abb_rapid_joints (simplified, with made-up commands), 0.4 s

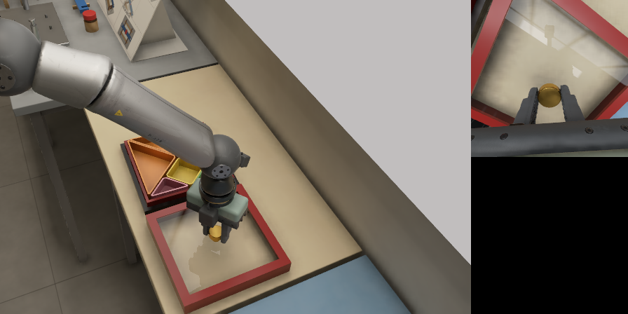R joints 13 45 -3 88 3 47 -55, 605 -151 53, 0 0 -100, 61 -79 0, 31. Torso joints 539. Camera 360 -664 853, 33 62 -71, 90 -43 5
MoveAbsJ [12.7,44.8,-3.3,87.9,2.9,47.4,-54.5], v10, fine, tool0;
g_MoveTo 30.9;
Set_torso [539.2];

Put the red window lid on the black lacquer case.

MoveAbsJ [12.7,42.7,-3.3,87.5,2.7,49.9,-54.4], v60, fine, tool0;
g_MoveTo 21.0;
